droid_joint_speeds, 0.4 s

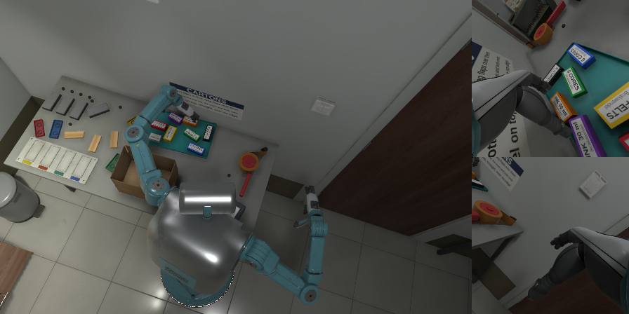R joints 3 58 27 133 72 -66 4, 460 -329 192, 31 14 -94, 85 39 34, 96, tips 15 -12 123, 21 106 124, 4 106 126. L joints 83 59 -67 63 105 -80 -80, 568 434 100, 9 16 -98, -22 96 14, 91, tips 15 7 125, 21 -100 126, 4 -99 125. Torso joints 227. Base. Camera -189 -176 1758, 38 14 -91, 51 -86 8

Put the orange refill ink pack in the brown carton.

[0.00, 0.00, 0.00, 0.00, 0.00, 0.00, 0.00, 0.00, 0.000, 0.000, 0.000, 0.000, 0.000, 0.000, 0.000, 0.000, 0.000, -0.03, -0.22, 0.02, -0.51, -0.01, -0.04, -0.42, 0.05, 0.000, 0.000, 0.000, 0.000, 0.000, 0.000, 0.000, 0.000, 0.000, 0.000, 0.000, 0.000, 0.000]
